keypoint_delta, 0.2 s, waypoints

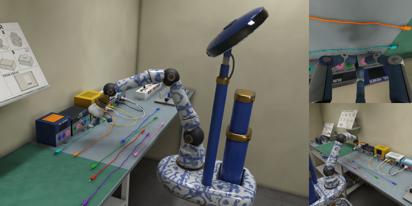R -322 691 1493, -50 86 -7, -61 -41 -68, 23, tips 0 -20 133, 17 10 133, -17 10 133. Base. Camera 1573, 3 33 94, 100 -8 0

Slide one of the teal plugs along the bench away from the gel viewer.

R467497432526510466498500499t500500500i500500500m500500500 B500500500
